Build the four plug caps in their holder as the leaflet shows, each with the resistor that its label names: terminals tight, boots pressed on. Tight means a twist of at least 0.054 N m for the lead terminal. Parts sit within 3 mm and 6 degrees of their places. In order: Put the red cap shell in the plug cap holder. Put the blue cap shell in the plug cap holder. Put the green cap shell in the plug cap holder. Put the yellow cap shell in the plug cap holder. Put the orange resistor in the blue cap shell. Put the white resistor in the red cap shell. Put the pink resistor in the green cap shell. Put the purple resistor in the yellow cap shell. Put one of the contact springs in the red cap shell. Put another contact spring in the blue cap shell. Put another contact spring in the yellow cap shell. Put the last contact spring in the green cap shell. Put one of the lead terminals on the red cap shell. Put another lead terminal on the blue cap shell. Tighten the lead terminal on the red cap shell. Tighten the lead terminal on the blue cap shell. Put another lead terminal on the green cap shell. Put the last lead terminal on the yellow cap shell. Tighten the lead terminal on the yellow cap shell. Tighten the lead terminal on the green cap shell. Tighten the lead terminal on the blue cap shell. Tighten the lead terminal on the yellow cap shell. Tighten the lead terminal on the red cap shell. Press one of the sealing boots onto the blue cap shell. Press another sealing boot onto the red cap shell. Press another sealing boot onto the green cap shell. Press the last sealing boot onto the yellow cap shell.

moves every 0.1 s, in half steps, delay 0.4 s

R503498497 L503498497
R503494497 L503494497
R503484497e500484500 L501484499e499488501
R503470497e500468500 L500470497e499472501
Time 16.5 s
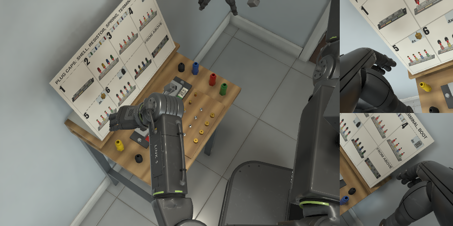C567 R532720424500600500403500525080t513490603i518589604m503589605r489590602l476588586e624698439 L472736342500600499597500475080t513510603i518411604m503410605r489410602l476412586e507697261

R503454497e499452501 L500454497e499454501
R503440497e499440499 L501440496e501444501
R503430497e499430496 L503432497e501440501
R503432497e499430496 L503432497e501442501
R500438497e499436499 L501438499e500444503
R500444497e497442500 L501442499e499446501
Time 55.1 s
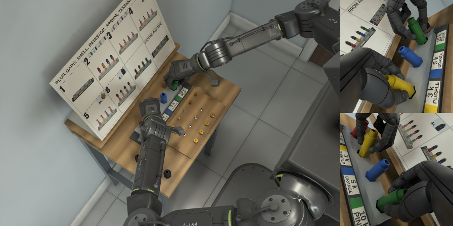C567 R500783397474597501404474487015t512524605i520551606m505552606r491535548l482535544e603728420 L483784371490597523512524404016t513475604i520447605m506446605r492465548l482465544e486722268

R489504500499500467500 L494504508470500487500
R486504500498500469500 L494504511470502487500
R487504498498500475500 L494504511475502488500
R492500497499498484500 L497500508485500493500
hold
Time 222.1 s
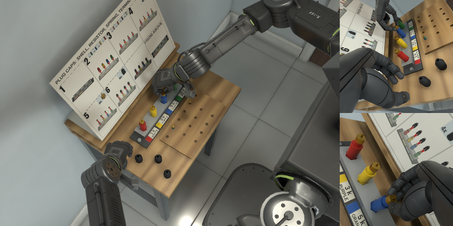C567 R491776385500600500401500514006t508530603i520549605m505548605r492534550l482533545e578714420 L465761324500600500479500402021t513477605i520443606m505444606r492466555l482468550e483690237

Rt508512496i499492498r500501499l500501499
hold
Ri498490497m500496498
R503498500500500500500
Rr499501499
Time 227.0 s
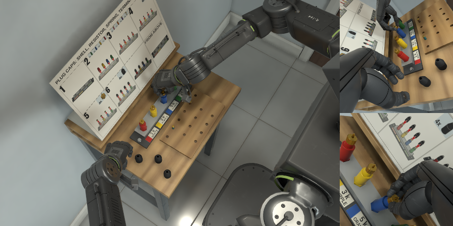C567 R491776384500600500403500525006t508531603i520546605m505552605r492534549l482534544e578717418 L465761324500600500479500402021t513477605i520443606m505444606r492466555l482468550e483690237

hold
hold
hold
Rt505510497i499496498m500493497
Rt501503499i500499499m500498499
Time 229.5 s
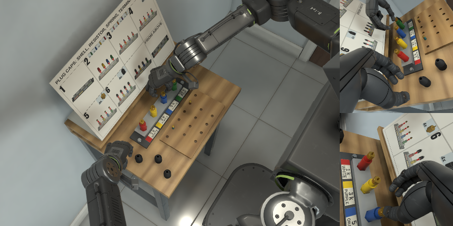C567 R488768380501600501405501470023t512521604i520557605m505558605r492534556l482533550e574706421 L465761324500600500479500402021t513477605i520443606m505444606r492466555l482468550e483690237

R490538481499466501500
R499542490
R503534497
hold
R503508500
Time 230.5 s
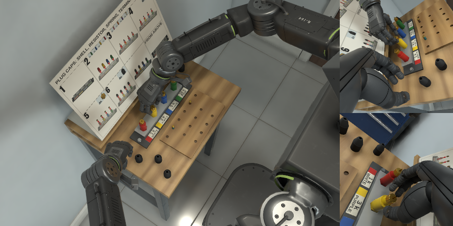C567 R482776373501600500430501428024t512521604i520558605m505558605r492534556l482533550e565712412 L465761324500600500479500402021t513477605i520443606m505444606r492466555l482468550e483690237

Ri500496500
Rt500504500i500496500m500494500
Rt500504500i500496500m500495500
Rt500504500i500496500
Rt500501500i500496500m500499499
Rt500501499i500499500m500498499
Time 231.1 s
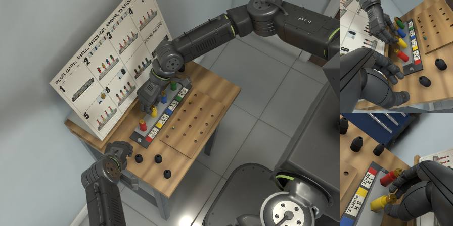C567 R482776372501600500430501428015t512525604i520554605m505552606r492534556l482533550e565712412 L465761324500600500479500402021t513477605i520443606m505444606r492466555l482468550e483690237

Rt501508498i499498499m500495498r500500499l501500499
Rt501514495i499496498m500493497r500500497l501500498
R504498501500508500500t501513496
R504498501500542500500l500500498
R506500500500576500500t501511497m499493497r500500498l500500498e520502514
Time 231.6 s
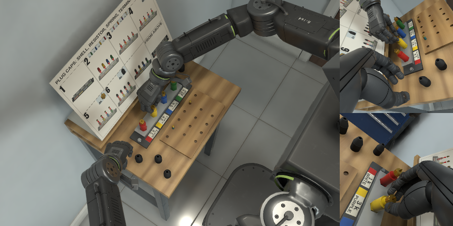C567 R482776372501600500430501428010t512527605i520550605m505549606r492534556l482533550e565712412 L465761324500600500479500402021t513477605i520443606m505444606r492466555l482468550e483690237

R506500497499606501500t501512497i499495499r499500498e527526507
R504498496500622503500t502513495i499494498m499491496r499500498l501500498
R501498499500634506500t505515495i499494498m499489495r500500498
R500496500501640504500r500500498l500500498
R500496500500614506500t508514495r500500498l500500498
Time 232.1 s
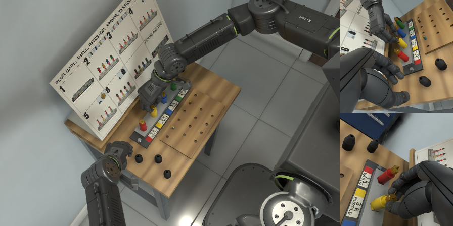C567 R483776373502600501414502449007t511529604i520550605m505549606r492534552l482533547e568712414 L465761324500600500479500402021t513477605i520443606m505444606r492466555l482468550e483690237

R500496500501570504500i498493497m500492496r500500498
R501496501503520503500
R503498500503480500500i497489496m500498500r500501499l500501499
R504498501501468501500t508506498i498491497 L504498501
R504498501500476500500t508508498m500499500r500501499
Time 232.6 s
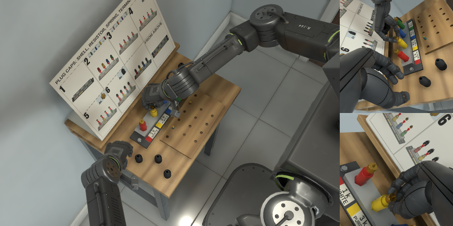C567 R483776372500600499406501534003t508532603i521550605m504545604r492534549l482533545e567723407 L465761324500600500479500402021t513477605i520443606m505444606r492466555l482468550e483690237

Rt507510497i498489497m500498499l500501499
Rt506513495i498489496m500498498r500501499
Rt506510497i498490497m500499499
Rt506505499i499492498m501502501
Rt504502500i499495499m500502501
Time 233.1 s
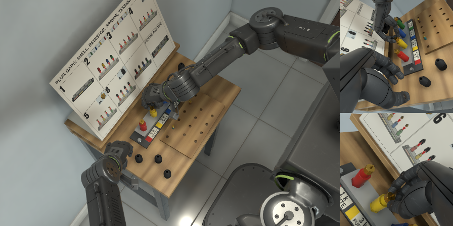C567 R483776372500600500404500526002t511531604i520552605m504541603r492535548l482534543e568722409 L465761324500600500479500402021t513477605i520443606m505444606r492466555l482468550e483690237

Rt501501500i500499500m500499500
Rt500501499i500501499m499499499
Rt500500499i500502499m500500499
Rt500499500i500502500m500502500
Rt500498500i499502500m500503500
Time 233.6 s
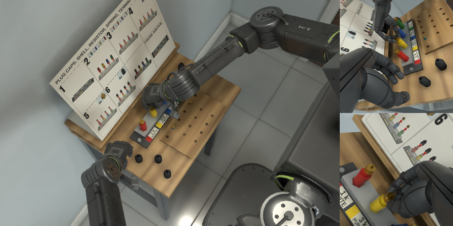C567 R483776372500600500403500526004t511530604i520551606m505542603r492535547l482535543e568722409 L465761324500600500479500402021t513477605i520443606m505444606r492466555l482468550e483690237

Rt501494500i500505500m500509501r500500501l500500501
Rt501494500i500503500m500511502r500499503l500499503
Ri500501500m501510502
Rt501497501m501506502r500499506l501499504
R503498500500490500500l500500503e498490507
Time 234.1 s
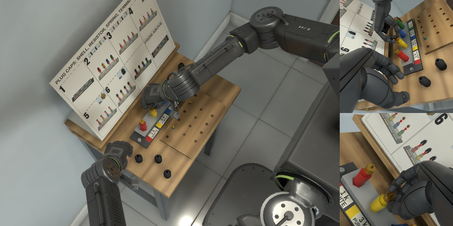C567 R483776372500600500403500526007t511529604i520555605m504543602r492535547l482535543e568722409 L465761324500600500479500402021t513477605i520443606m505444606r492466555l482468550e483690237

R503498500500456500500m500502501e504474521
R501500501500418500500m500501500r500500502l500500501
R503500503500392500500l501499502
R503498503499382501500
R501494504499382501500l500500501
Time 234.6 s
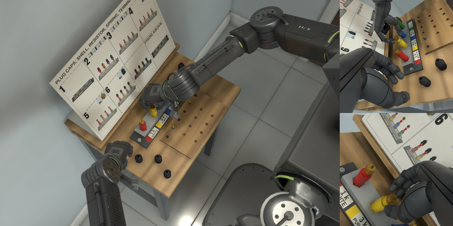C567 R483776372500600500403500523021t512522605i520557605m505555605r492534554l482534548e569721410 L465761324500600500479500402021t513477605i520443606m505444606r492466555l482468550e483690237

R499492504497390503500l500500501
R497492500496422504500
hold
R501496499
hold
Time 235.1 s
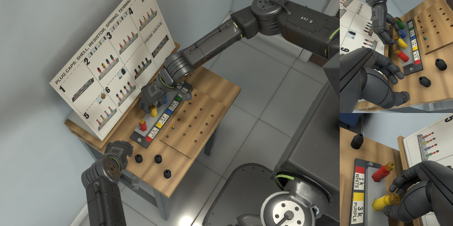C567 R483777373501600502414502448021t512522605i520557605m505556605r492534555l482533550e567711414 L465761324500600500479500402021t513477605i520443606m505444606r492466555l482468550e483690237

R503498500500498500500
hold
hold
hold
Rt500506500i500495500m500495500
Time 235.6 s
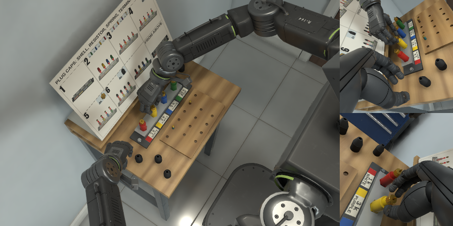C567 R482776372499600500431499428021t512522605i520557605m505556605r492534555l482533550e565712412 L465761324500600500479500402021t513477605i520443606m505444606r492466555l482468550e483690237

hold
Rt500506500i500495500m500495500
Rt500505500i500495500m500495500
Rt500502500i500499500m500499500
Rt501506498i499498499m500498499l500500499
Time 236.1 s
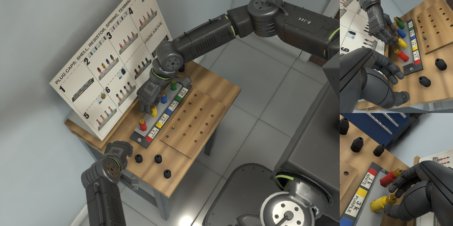C567 R482776372500600500431500428014t512526605i520553605m505552605r492534555l482533550e565712412 L465761324500600500479500402021t513477605i520443606m505444606r492466555l482468550e483690237

Rt501511495i499497498m500496497r500500497l500500498
Rt501512495i499495498m500495497
R504498501500522500500t501512496i499494498m499494497l501500498
R504500501501558499500r500500498l501500498e514496514
R506500500501592499500i499493498r500500498e521510513
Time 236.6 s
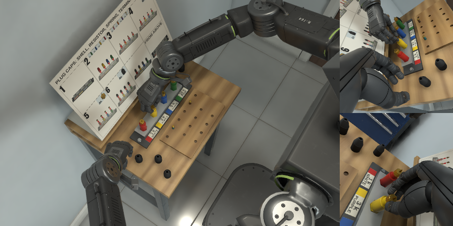C567 R482776372500600500431500428009t513529604i520551605m505551605r492534554l482533549e565712412 L465761324500600500479500402021t513477605i520443606m505444606r492466555l482468550e483690237

R506498497500614500500t502513496m500493498r499500498l500500498
R503496497500626503500t503515495i499493498m500492497r499500498l500500498
R500498500500630506500t505515495r500500498
R499496501500618506500m500491496r500501498l500500498
R500496500501578504500t508513495
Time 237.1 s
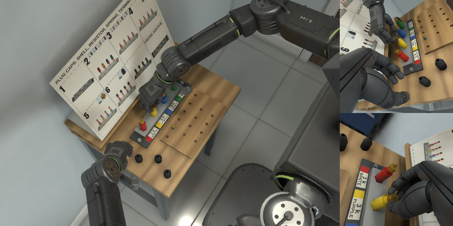C567 R483776372502600501407502463007t510530604i520549605m505551605r492534551l483533546e568713414 L465761324500600500479500402021t513477605i520443606m505444606r492466555l482468550e483690237

R501496501501530501500t510514495l500501499
R503498503501476501500
R503496503501450501500t512514495m499490495r500501499l500501499e510476524
R503496503501458501500
R503496503500478500500
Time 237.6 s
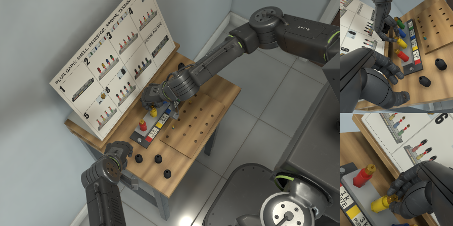C567 R483776372500600500405500530005t507532603i520547604m505551605r492535548l482533544e568722408 L465761324500600500479500402021t513477605i520443606m505444606r492466555l482468550e483690237

hold
Rt510515494i497493497m500492496r500501499l500501500
hold
Rt509513495i498494497m500494497
Rt504505499i500497499m500497499
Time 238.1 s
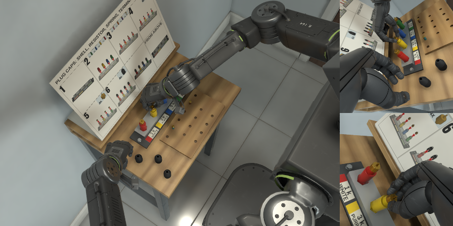C567 R483776372500600500400500508005t510531604i521549605m505549605r492536547l482534543e569719411 L465761324500600500479500402021t513477605i520443606m505444606r492466555l482468550e483690237

Rt500499500i501500500m500501500r500499501l500499500
Rt500499500i500501500
Rt500499500i500502500m500502500
Rt501498500i500502500m500502500
Rt501495500i500504500m500504500
Rt502494500i499505500m500504500r500498502l501499502
R503500500t502496500i499503500r500499505l501499504
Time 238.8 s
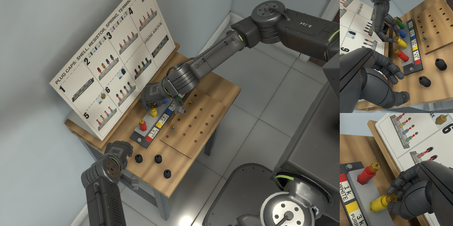C567 R483776373500600500400500508009t509529604i521551605m505551605r492535548l481534543e569719411 L465761324500600500479500402021t513477605i520443606m505444606r492466555l482468550e483690237

hold
R503500500500498500500t501499500m501501500r500500503
R503500500500472500500r500500502l500500501
R503500500500442500500l500500501
R503498500500416500500t501500500r500500502l500500501
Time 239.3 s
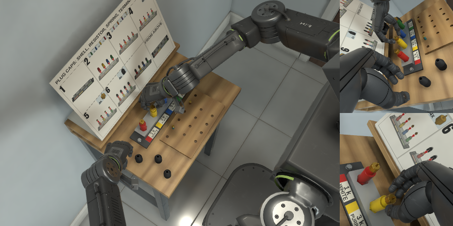C567 R483776372500600500400500508020t511523604i520556605m505555605r492534551l482533546e569719411 L465761324500600500479500402021t513477605i520443606m505444606r492466555l482468550e483690237

R501496501500406500500l500500501
R500496503499402501500r500500502l500500501
R499494504499404501500l500500501
R499494501497426503500l500500501
R499494499497456503500l501500501
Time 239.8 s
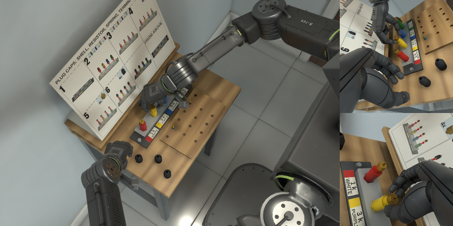C567 R483776372501600501403501474020t512523604i520556605m506556605r492534554l482533548e569714414 L465761324500600500479500402021t513477605i520443606m505444606r492466555l482468550e483690237

hold
hold
R504498499
hold
Rt500503500i500497500m500496500
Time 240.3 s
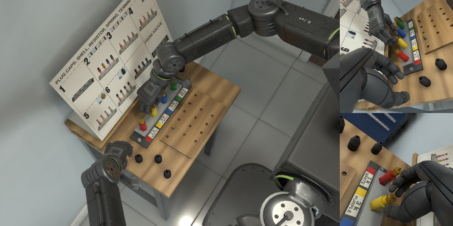C567 R482776372500600500430500429020t513523604i520556605m506556605r492534556l482533549e565712412 L465761324500600500479500402021t513477605i520443606m505444606r492466555l482468550e483690237

Rt500504500i500496500
Rm500495500
Rt500503500i500496500m500495500
Rt500503500i500496500m500495500
Rt500503500i500496500
R504498501500514500500t500502500i499500500m500499500
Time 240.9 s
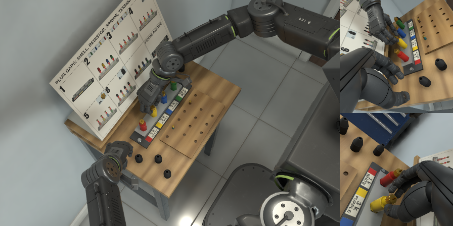C567 R482776372500600500431500428014t513525604i520553605m506553605r492534556l483533550e565712412 L465761324500600500479500402021t513477605i520443606m505444606r492466555l482468550e483690237

R506500503501550499500t501508498i499498499m499497498r500500498l500500499
R507500502500586497500t501514495i499495498m499494497l500500498e522506514
R507500499500612500500t502515494i499494497m499493496r500500497
R504498496500624503500t503514495i498492497m500491496l500500498
R501496499500632506500r500500498l500500498
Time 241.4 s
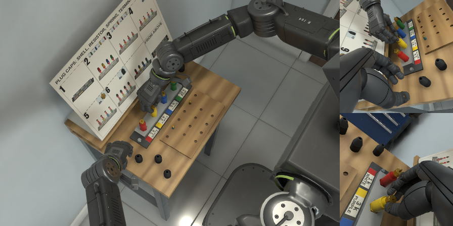C567 R482776372500600500427500431010t513527605i520550605m506549606r492534556l483533550e566712413 L465761324500600500479500402021t513477605i520443606m505444606r492466555l482468550e483690237

R500496500500624506500t506513496m500489495r500500498
R501496501500588506500i499494498r500500498l500500498
R501496501501542504500t510513496r500500498
R503496503501486501500t512514496i499496499m498489495r500500498l500501498
R504496501501454499500
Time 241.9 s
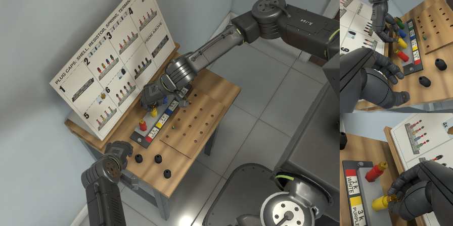C567 R483776372502600500400502505006t508530603i520548604m506550605r492534552l482533546e569720410 L465761324500600500479500402021t513477605i520443606m505444606r492466555l482468550e483690237

R503496503500454500500t514514496m498488495r499501498
Re501482513
Ri498493497m500490495l500501499
R503498500
Rm500492496r500501499
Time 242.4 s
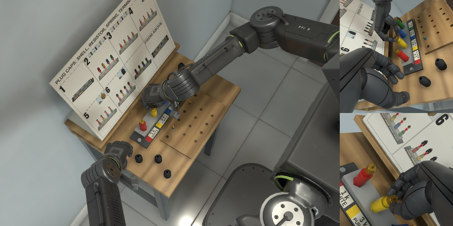C567 R483776372500600500401500516005t508531603i520548605m505549605r492534549l482534544e569721410 L465761324500600500479500402021t513477605i520443606m505444606r492466555l482468550e483690237

Rt510513495
Rt505506498i499497499m500496498
Rt500499500i500501500m501500500r500499501
Rm500501500
Rt500499500i500502500m500501500
Rt501498500i500502500m500502500
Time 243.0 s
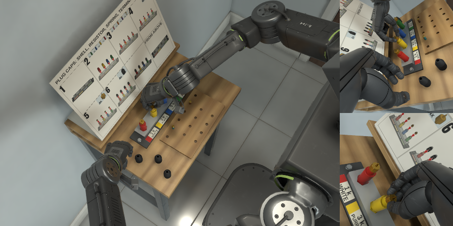C567 R483776372500600500400500508006t510530604i521549605m505548605r491535547l482535543e569719411 L465761324500600500479500402021t513477605i520443606m505444606r492466555l482468550e483690237

Rt501497500i500503500m500503500
Rt502495500i500505500m500506500r500500502l500499501
Ri499504500l500498504
Rt502497500r500499505l500499503
hold
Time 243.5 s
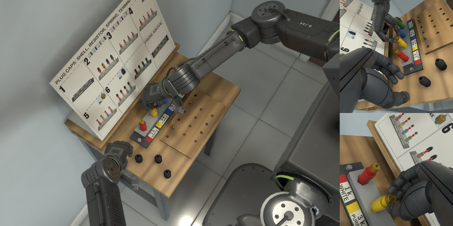C567 R483776372500600500400500509012t510527604i521552605m505551605r492534548l482535543e569719411 L465761324500600500479500402021t513477605i520443606m505444606r492466555l482468550e483690237

R504500501501480499500r500500504l501499503
R504500501501448499500r500500502
R504500501500418500500
R501498501499404501500r500500501l500500501
R500496503499400501500l500500501
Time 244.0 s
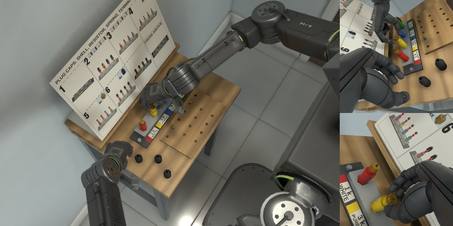C567 R483776372500600500400500506021t512522604i520556605m505556605r492533554l482533547e569719411 L465761324500600500479500402021t513477605i520443606m505444606r492466555l482468550e483690237

R499494504499400501500
R499494501497420503500
R499492499496450504500
hold
hold
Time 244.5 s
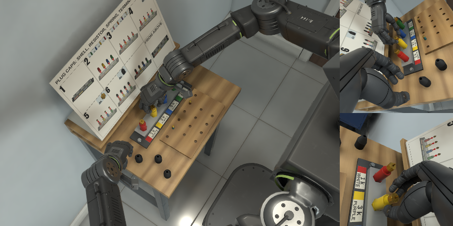C567 R483777373501600501417502445021t512522604i520556605m505556605r492534556l482532549e567712414 L465761324500600500479500402021t513477605i520443606m505444606r492466555l482468550e483690237

hold
hold
Rt500502500i500497500m500496500
Rt500504500i500495500m500495500
Rm500495500
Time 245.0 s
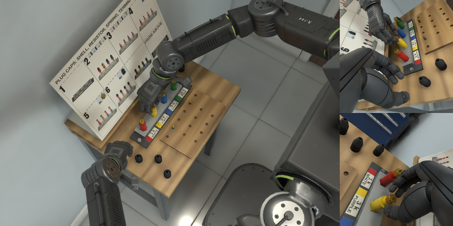C567 R483776373500600500431499428021t512522604i520556605m505556605r492534556l482532550e566713412 L465761324500600500479500402021t513477605i520443606m505444606r492466555l482468550e483690237

Rt500503500i500495500m500495500
Rt500503500i500495500m500495500
Rt500503501
R503500500501508499500t500502500i500499500m500498499
R503500500501536499500t501510497i499497498m500496497r500500498l500501499
R504502501503570497500t502517494i498493497m500493496l501500498
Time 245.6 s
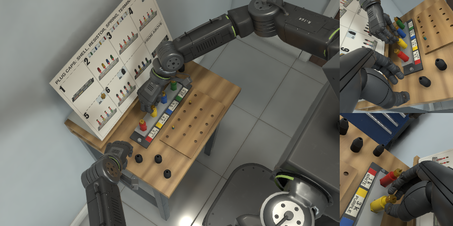C567 R483776372500600500431499428011t513526604i520550605m505550606r492534556l482532550e566713412 L465761324500600500479500402021t513477605i520443606m505444606r492466555l482468550e483690237

R506502500501600499500t502517493i498492497m499492496r500500497l501500498e523524506
R506500497500618500500m499491496l501500498
R503500497500634503500t505515494r500500498l500500498
R501498501501642504500m500489495r500500498l500500498
R500496503503614506500t508514495i499495498r500500498l500500498
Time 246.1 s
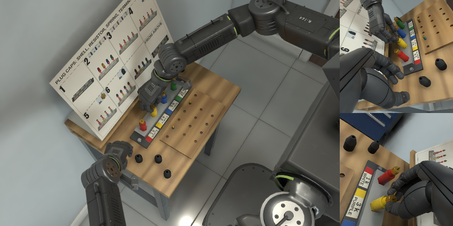C567 R483776373502600501415502447007t511529604i520548605m506549605r492534554l482533548e567712414 L465761324500600500479500402021t513477605i520443606m505444606r492466555l482468550e483690237

hold
R503498503501506501500t512514495m499488494r500500498l500501498
R504498501500460500500
R506496503500452500500t515514495r500501498e515492519
R503496503500466500500
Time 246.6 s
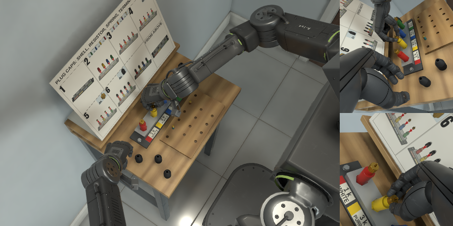C567 R483776372501600500405501531005t506530603i520545604m506550606r492533551l482533545e568723407 L465761324500600500479500402021t513477605i520443606m505444606r492466555l482468550e483690237

hold
Ri498493497r500501499l500501499
R503498500
hold
Rt508509498i499496499m499493497
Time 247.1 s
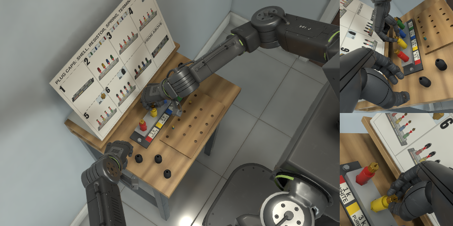C567 R483776372501600500401501513006t509530603i520547605m506550605r492534548l482534544e570722409 L465761324500600500479500402021t513477605i520443606m505444606r492466555l482468550e483690237

Rt501501500i500499500m500499500
Rt500499500i500501500m500501500
Rt500499500i500502500m500502500
Rt501498500i500502500m500502500
Rt501498500i500502500m500502500
Rt502495500i500506500m500505499r500500502l500499501
Rt502496500i499506500m500504499r500499503l500498505
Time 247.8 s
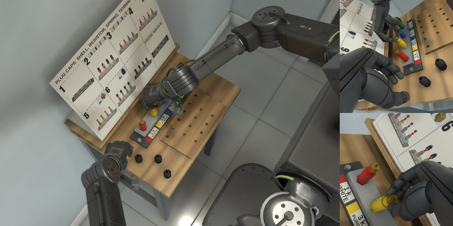C567 R483776372501600500401501512009t508528603i521549605m506551606r492535548l482535543e570722409 L465761324500600500479500402021t513477605i520443606m505444606r492466555l482468550e483690237

Rt503497501l500499504
Rr500499505
R503498500500488500500l500500501
R503498500500456500500l500500501
R504500501500424500500r500500502l500500501
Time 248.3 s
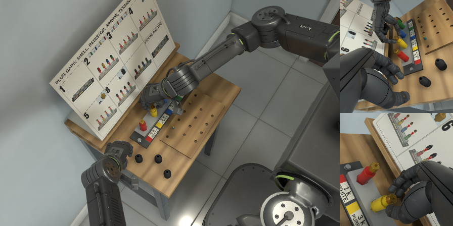C567 R483776372501600500401501512020t511523604i520556605m505556605r492534550l482533546e570722409 L465761324500600500479500402021t513477605i520443606m505444606r492466555l482468550e483690237

R503498503499404501500l500500501
R501498504497398500500l501500502
R499494504496396501500
R497494503497408503500
R500492500496438504500
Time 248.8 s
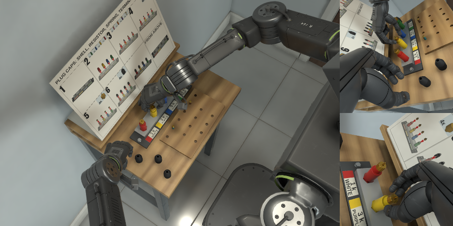C567 R483776372502600501403502477021t512523604i520556605m505557605r492533555l482533548e570718412 L465761324500600500479500402021t513477605i520443606m505444606r492466555l482468550e483690237

R501494499
hold
hold
hold
R503486500
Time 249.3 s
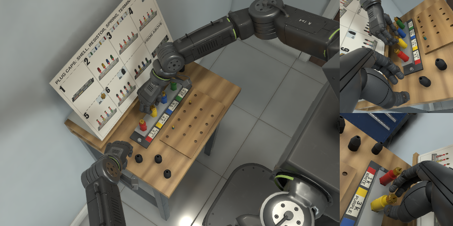C567 R482776372501600500430500429021t512523604i520556605m505557605r492533555l482533549e566715412 L465761324500600500479500402021t513477605i520443606m505444606r492466555l482468550e483690237

R503470500
R503456500
R499452496
R488462479
R475480460e462486475
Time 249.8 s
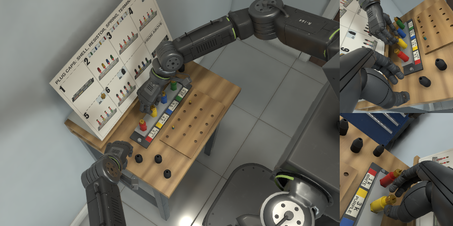C567 R483774372501600500430500428021t512523604i520556605m505557605r492533555l482533549e566714412 L465761324500600500479500402021t513477605i520443606m505444606r492466555l482468550e483690237

R463496442500498500500
R457508436
R470526449
R483540469501500501500
R496542487
